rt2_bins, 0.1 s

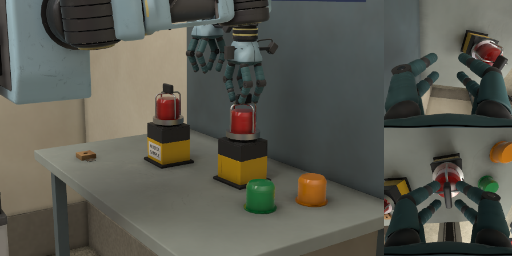R 534 -25 213, 0 0 -100, -6 -100 0, 24, tips 19 -20 131, 19 20 131, -19 20 131, -19 -20 131. L 585 215 255, 0 0 -100, -98 -18 0, 33, tips 19 24 131, 19 -25 131, -19 -24 131, -19 24 131. Base. Camera -269 -1104 453, 51 83 -23, 85 -52 0

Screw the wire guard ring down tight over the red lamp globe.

0 128 128 128 128 128 113 224 128 125 128 128 130 127 128 131 127 128 126 127 128 128 128 128 128 128 180 128 128 128 128 128 128 128 128 128 128 128 128 128 128 128
